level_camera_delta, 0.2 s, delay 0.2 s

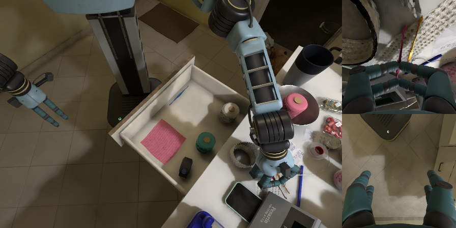R -448 575 303, 0 100 0, 76 0 -65, 112, tips 19 -66 131, 19 66 131, -19 66 131, -19 -66 131. L 293 560 60, 35 84 -41, 91 -19 37, 0, tips 19 7 108, 19 -8 109, -19 -7 108, -19 7 108. Camera 726, -1 90 44, 100 1 0

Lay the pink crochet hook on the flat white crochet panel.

R500500500t500500500i500500500m500500501r500500500 L503502503500485500500t500498498i500501500m500501499r500499500
